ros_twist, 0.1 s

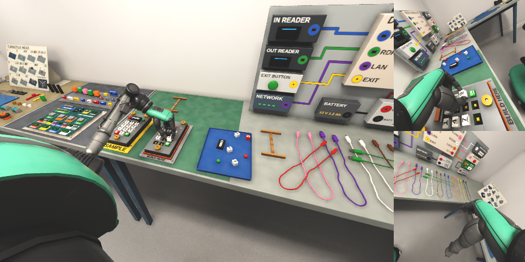R 288 -398 363, -1 1 -100, 94 -34 -1, 96, tips 15 -12 123, 21 106 124, 4 106 125, -13 107 122, -28 104 102. L 453 430 58, -7 -22 -97, -47 87 -16, 5, tips 15 -33 124, 15 -62 125, 7 -45 63, -10 -43 55, -22 -42 51. Base. Camera 96 47 506, 64 43 -64, 54 -84 -3

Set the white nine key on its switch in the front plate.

right_twist: {linear: {x: 0.000, y: 0.000, z: 0.000}, angular: {x: 0.00, y: 0.00, z: 0.00}}
right_gripper: {position: 0.096}
right_thumb: {thumb_x: 0.000, thumb_y: 0.000, thumb_z: 0.000}
right_index: {index_x: 0.000, index_y: 0.000, index_z: 0.000}
right_middle: {middle_x: 0.000, middle_y: 0.000, middle_z: 0.000}
right_ring: {ring_x: 0.000, ring_y: 0.000, ring_z: 0.000}
right_little: {little_x: 0.000, little_y: 0.000, little_z: 0.000}
left_twist: {linear: {x: 0.006, y: -0.004, z: -0.019}, angular: {x: 0.00, y: -0.02, z: -0.05}}
left_gripper: {position: 0.000}
left_thumb: {thumb_x: 0.000, thumb_y: 0.000, thumb_z: 0.000}
left_index: {index_x: 0.000, index_y: 0.000, index_z: 0.000}
left_middle: {middle_x: 0.000, middle_y: 0.000, middle_z: 0.000}
left_ring: {ring_x: 0.000, ring_y: 0.000, ring_z: 0.000}
left_little: {little_x: 0.000, little_y: 0.000, little_z: 0.000}
cmd_vel: {linear: {x: 0.000, y: 0.000}, angular: {z: 0.00}}
